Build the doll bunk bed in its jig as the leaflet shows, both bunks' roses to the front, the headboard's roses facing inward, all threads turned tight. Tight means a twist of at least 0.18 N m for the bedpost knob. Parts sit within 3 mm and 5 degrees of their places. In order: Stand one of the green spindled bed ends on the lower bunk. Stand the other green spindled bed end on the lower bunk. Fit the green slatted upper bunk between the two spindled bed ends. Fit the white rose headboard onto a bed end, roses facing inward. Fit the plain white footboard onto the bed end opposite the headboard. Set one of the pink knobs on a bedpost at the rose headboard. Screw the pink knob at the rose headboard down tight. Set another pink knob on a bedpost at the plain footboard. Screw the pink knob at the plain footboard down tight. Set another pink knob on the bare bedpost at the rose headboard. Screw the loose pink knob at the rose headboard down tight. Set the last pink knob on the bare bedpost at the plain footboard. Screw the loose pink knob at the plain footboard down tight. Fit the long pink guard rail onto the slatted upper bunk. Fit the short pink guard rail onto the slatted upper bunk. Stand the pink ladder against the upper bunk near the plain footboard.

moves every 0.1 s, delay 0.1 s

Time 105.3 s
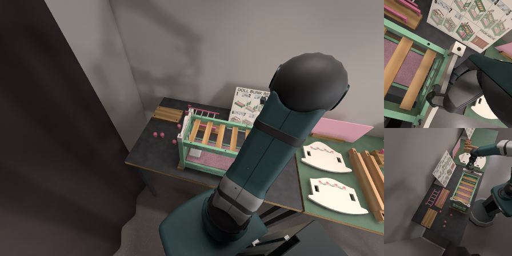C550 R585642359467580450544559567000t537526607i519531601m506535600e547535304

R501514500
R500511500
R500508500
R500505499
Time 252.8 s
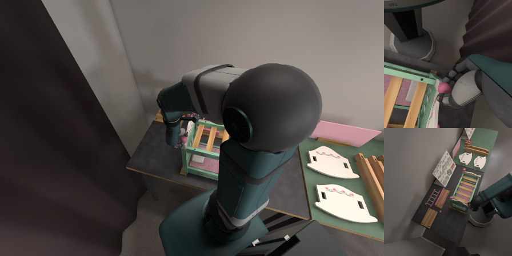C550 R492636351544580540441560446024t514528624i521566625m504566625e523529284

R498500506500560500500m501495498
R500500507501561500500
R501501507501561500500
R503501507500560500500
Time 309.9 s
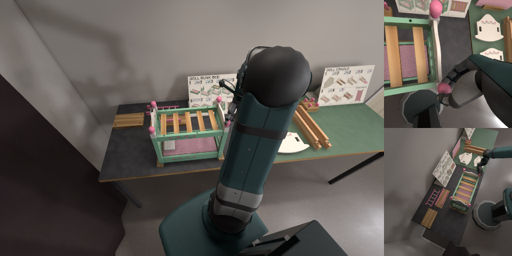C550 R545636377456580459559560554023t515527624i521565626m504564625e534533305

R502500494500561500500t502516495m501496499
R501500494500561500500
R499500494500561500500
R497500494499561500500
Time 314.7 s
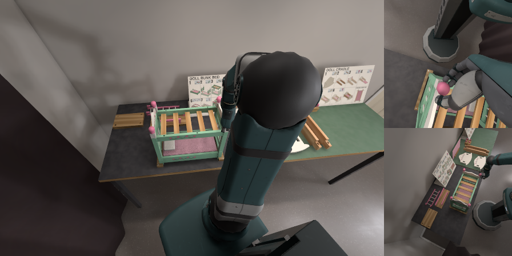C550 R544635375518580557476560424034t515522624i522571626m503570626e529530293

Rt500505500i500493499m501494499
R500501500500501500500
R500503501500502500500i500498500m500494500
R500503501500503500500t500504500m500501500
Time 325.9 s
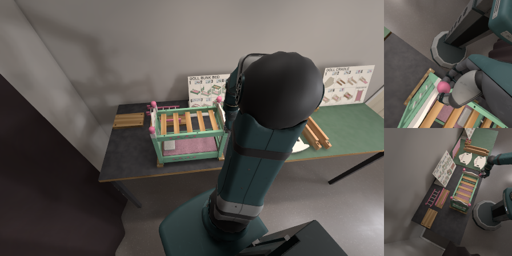C550 R545637376499580560501560420023t514529624i521567625m504564625e529530293

R503498499500481500500t500499500i500501500m500501500
R505497500500470500500t500497500i500503500m500503500
R506497501500456500500t500496500i500504500m500504500
R506498503500445500500
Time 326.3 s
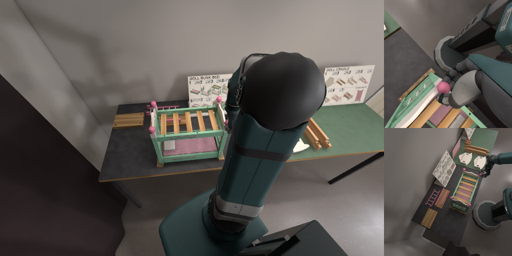C550 R545636376485580558520560423027t515527624i521570625m504567626e529530293

R505500505500441500500i500501500
R504500506500440500500t500498500i500498500m500502500
R502500506500440500500
R501500506501440500500
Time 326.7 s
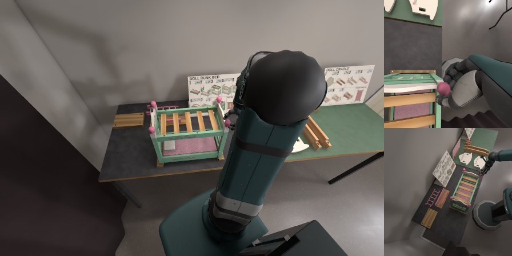C550 R546636376447580528570560462032t515524624i521572625m504570626e531531296

R499500506501440500500
R498500506500440500500
R497500506500440500500
R496500505500440500500
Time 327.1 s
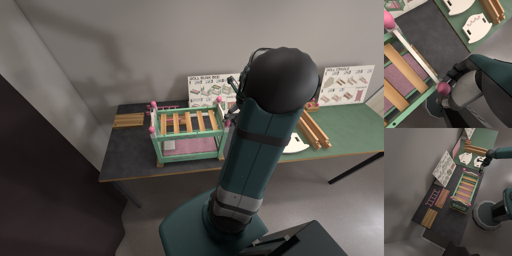C550 R545636377444580478574560529033t514523624i521570625m504571626e534532303

R494500503501439500500
R494500502500440500500
R494500502500440500500
R494500500500440500500
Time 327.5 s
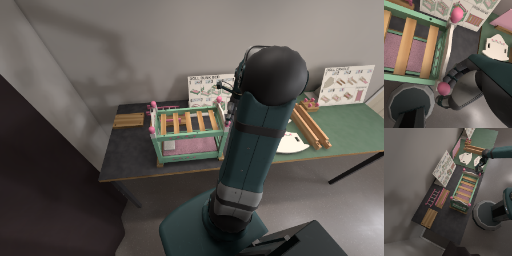C550 R545636377481580443525560576033t514523624i521570625m504571626e533534308

R493500498500440500500
R494500496500440500500
R495500496500440500500
R496500495500440500500
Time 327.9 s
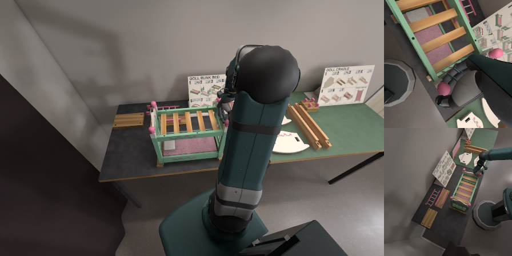C550 R544636377532580449458560568033t514523624i521570625m504571626e531534309

R497500494500440500500
R498499494500440500500
R500500494499441500500
R502500493499440500500
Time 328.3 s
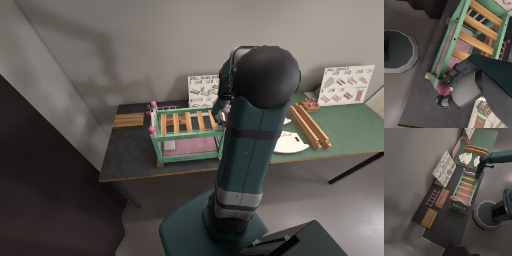C550 R544636377560580492421560512033t514523624i521570625m504571626e529533304

R503500494500440500500
R504500494500440500500
R505500496500440500500
R505500497500444500500
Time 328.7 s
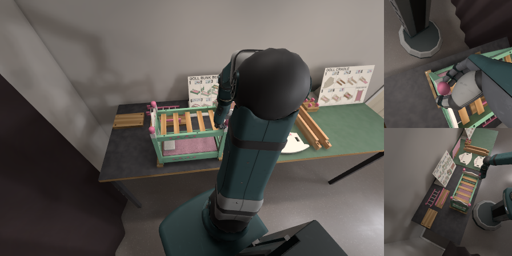C550 R544636376549580535434560455033t514523624i521571625m504571626e528531297

R503500499500464500500
R501499499500486500500
Rt501500500
R500500500499500500500
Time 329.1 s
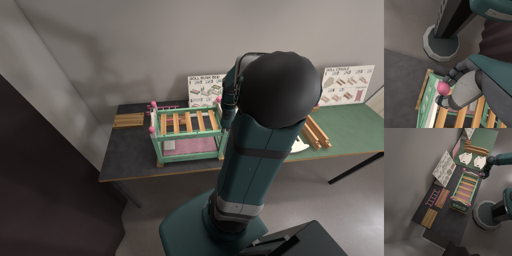C550 R544636376519580558475561424033t514523624i521570625m504571626e528530294

hold
R500500501500500500500
Rt500504500i500496500m501494499
R500501500i500499500
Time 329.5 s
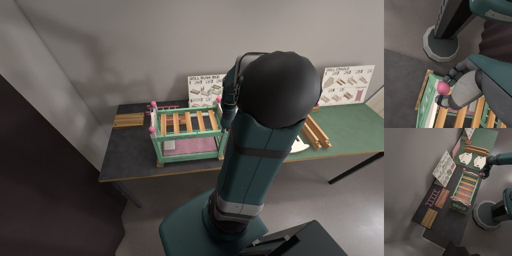C550 R544636376518580557475560424033t515523624i521570625m504571626e529530294

R501503500500501500500t500504500i500501500m500494500
R501503501500503500500t500504500m500501500
R500502501500507500500t500499500i499500500m500499500
R498501501500515500500t500505499i500496500m500497499
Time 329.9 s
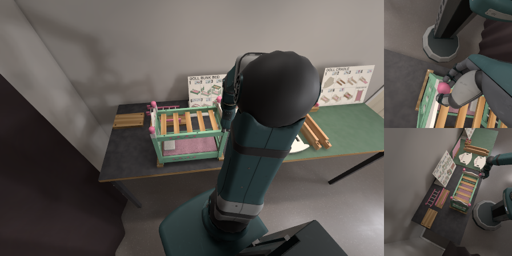C550 R545636376519580557475560424027t515526624i521570625m504566626e529530295

R497501501500524500500t500509498i500493499m500495499
R496501502500539500500t501508498i500495499m500497499
R496501504500553500500t501508498m500496499
R496500505500559500500t502510498i500497499
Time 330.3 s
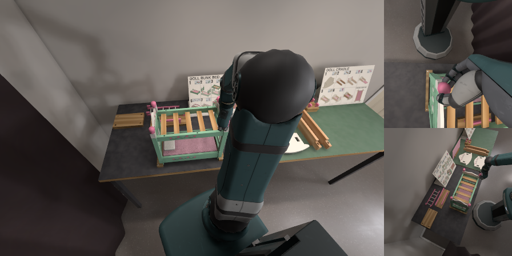C550 R544637376538580546449560438025t515527624i521567625m504566625e528531297

R497500506500561500500t502511497i500495499m500496498
R498500506500561500500t502512497m501495498
R500500506500561500500t502514496i499493498m501494498
R501500506501561500500
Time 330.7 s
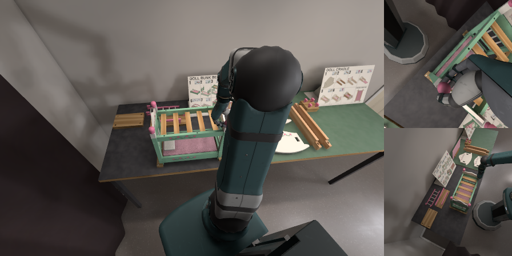C550 R544637376560580501420560498024t515528624i522567625m504566625e529533304

R502500506501561500500t501515496i499492498m500493498
R503500505500560500500
R505500505500560500500
R506500504500561500500t501513497i500494499m501494499
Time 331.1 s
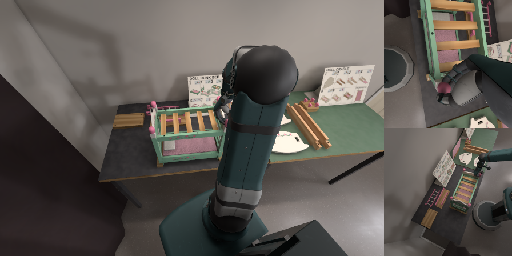C550 R544637377539580454448560560023t515528624i521566625m504566625e531535309

R506500502501561500500t501511497i500496499m501495499
R506500501501560500500t501513496i500494498
R506500499500560500500t501512497i499496499
R506500498500561500500t501514497i499495499m500495498
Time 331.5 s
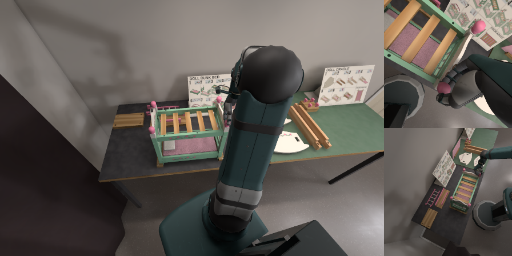C550 R545637377496580440505560580024t515527624i521566625m504565625e533535309

R505500497500561500500t502515496i499493498m500494498
R504500496500561500500t502516496
R503500495500560500500
R502500494500560500500
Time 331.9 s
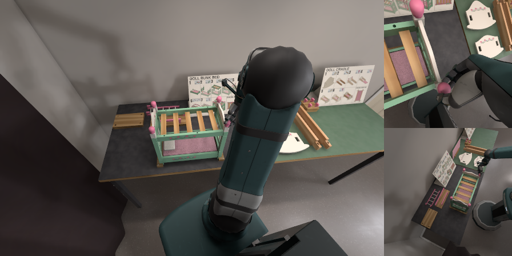C550 R545637377448580470569560540023t515527624i521566625m503565625e534533304

R501500494500561500500
R499500494500561500500
R498500494500560500500
R497500495500561500500
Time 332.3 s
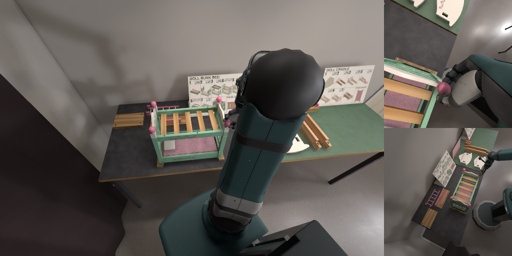C550 R546637376444580521575560473023t515528624i521566625m503565625e532531297

R496500496500561500500
R495500497499560500500
R495500498499556500500
R496500499500536500500
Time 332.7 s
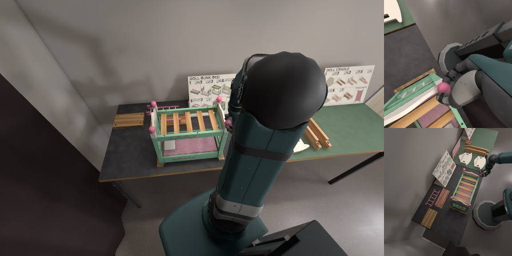C550 R545637376480580557527560425023t515528624i521566625m503565625e530530293

R499500500500514500500
Rt501513497i500494499
R501500500500500500500t501511497i500495499m501495498
Rt501509498i500496499m501496499
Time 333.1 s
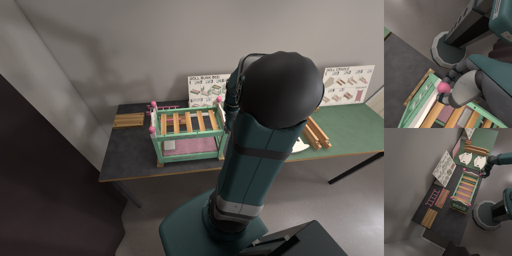C550 R545637376499580560501560420023t515528624i521566625m503565625e529530294

R501500500500497500500t500503499i500499499m500499499
R501499500500492500500t500499500i500501500m500501500
R502498500500482500500t500497500i500503500m500503500
R503497500500470500500t500496500i500504500m500504500
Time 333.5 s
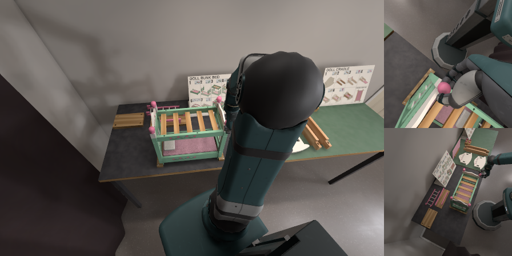C550 R545637376497580560505560420025t515527624i521568625m503566625e529530293

R505497502500456500500
R506499504500445500500
R505500505500441500500t500499500i500499500m500502500
R503500505500440500500
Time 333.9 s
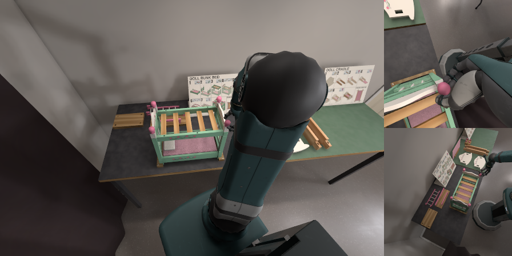C550 R546636376459580544555560441033t515523624i521571625m503570625e530530294

R502500505501440500500m501501500
R501500506501440500500m501500500
R500500507500440500500
R498500507500439500500
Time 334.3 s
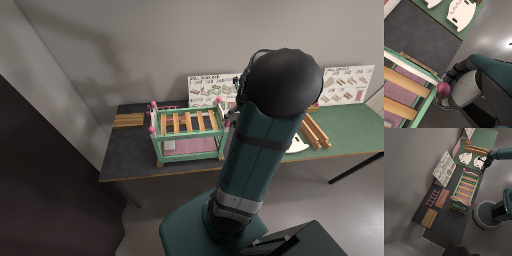C550 R546636377440580497580560504033t515523624i521570625m504571625e533531299

R497500506500440500500
R496500504500440500500
R495500503501440500500
R494500503501440500500
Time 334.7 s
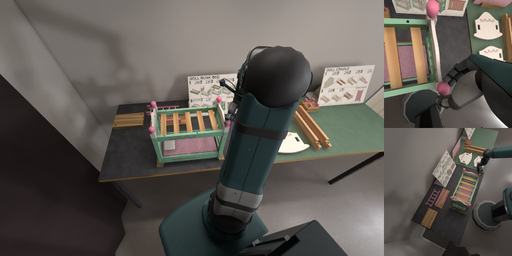C550 R545636377464580452548560564033t515523624i521570625m504571625e534534306

R493499502500440500500
R493500500500440500500
R494500498500440500500
R494500497500441500500i500501500
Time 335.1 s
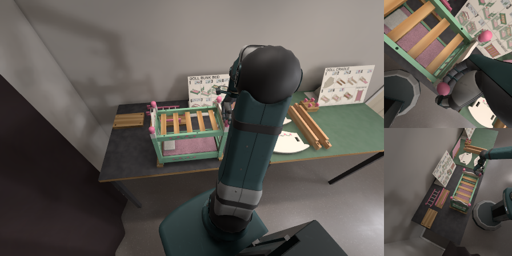C550 R544636377514580442482560578033t515523624i521570625m504571625e532535309

R495500496500440500500
R496500495500440500500
R497500494500440500500
R498500494500440500500
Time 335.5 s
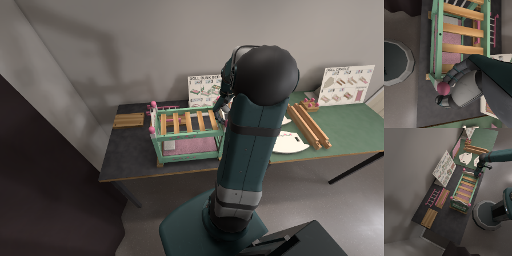C550 R544636377553580473429560537034t515523624i521571625m504571625e530534307

R500500493499440500500
R501500493499440500500
R502500494500440500500
R504500495500440500500
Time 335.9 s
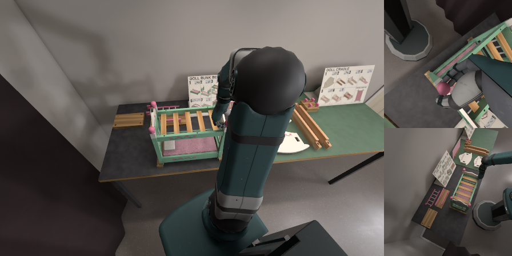C550 R544636376558580517423560478034t515523624i521571625m504571625e528532301

R505499495500440500500
R505500497499444500500
R503500498499464500500
R501500500500486500500
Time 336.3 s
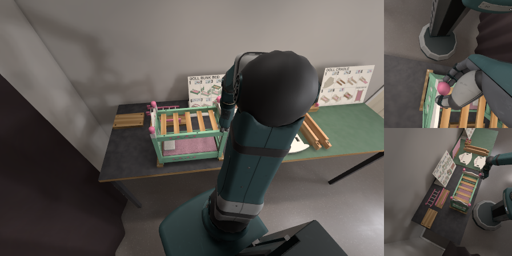C550 R544636376521580556471560425034t515523624i521571625m504571625e528530295

hold
hold
R501501500500501500500t500505500i500496500m500495500
R501503500500502500500
R500503500500504500500t500505500i500496500m500495500
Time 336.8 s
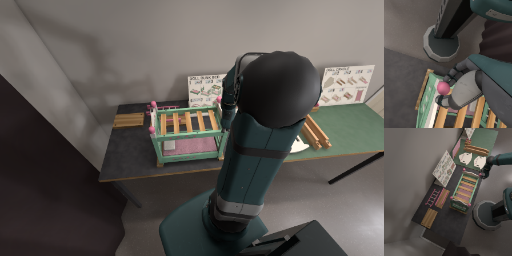C550 R545636376519580557475560424032t515524624i521570625m504570625e529530294

R499502500500506500500t500504500i500502500m500500499
R498501501500514500500t501508498i500497499m500497499
R498501502500524500500t502516495i499491497m500495498
R496501502500538500500t503522492i499486496m500492497
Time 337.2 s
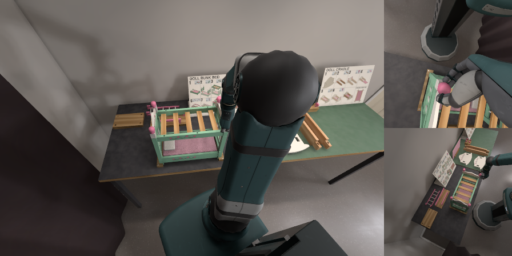C550 R544637376525580555467560427026t515527625i521568625m504567625e529530295

R496501503500549500500
R496500504500554500500
R497500505500555500500
R498500506500556500500
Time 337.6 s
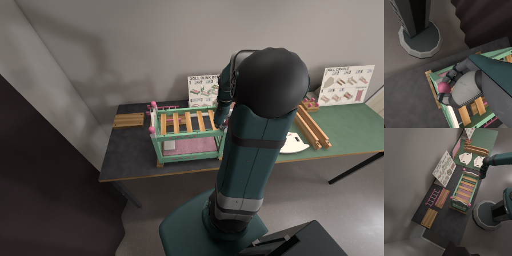C550 R544637376550580534434560455023t515528624i521567624m504566625e528531300

R499500506501556500500
R500500506501556500500
R501500506501555500500
R502500506500555500500
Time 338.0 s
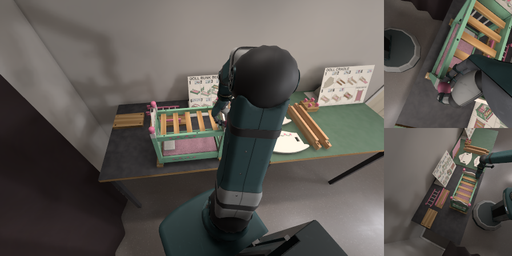C550 R544637377557580482424560524023t515529624i521567625m504565624e529533306

R503500505500555500500
R504500504501555500500
R505500503501556500500
R506500503500556500500
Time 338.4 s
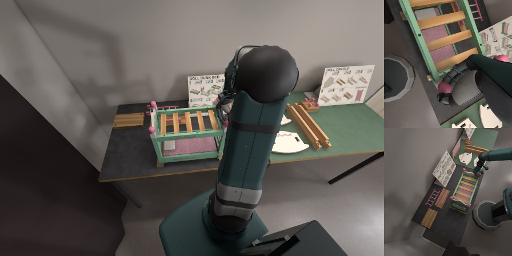C550 R544637377527580446464560571023t515529624i521567625m504565624e531535310

R506500502500555500500
R507500500500555500500
R506500499500555500500
R506500498500556500500
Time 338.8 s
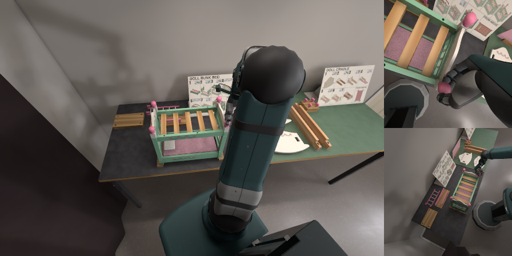C550 R545637377480580443526560575023t515528624i521566625m504565624e534535309

R505500497500552500500
R503500498500533500500
R502500500500513500500
hold
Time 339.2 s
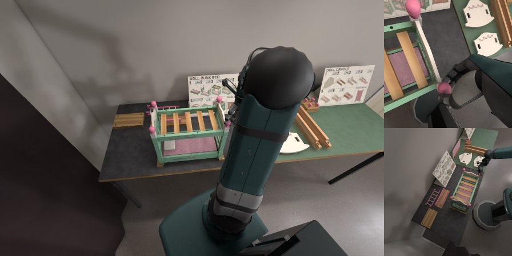C550 R545637377449580468568560542023t513528624i521566624m504565624e534533305

hold
R501500500500506500500
R502500499500513500500
R502500499500517500500
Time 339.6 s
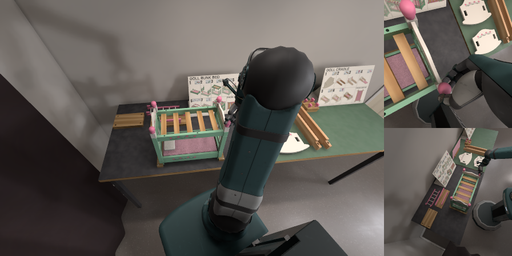C550 R545637377447580471570560539023t512528624i521565624m504565624e534533304

R502500499499517500500t507522493m500494499
R502500499499511500500
hold
hold
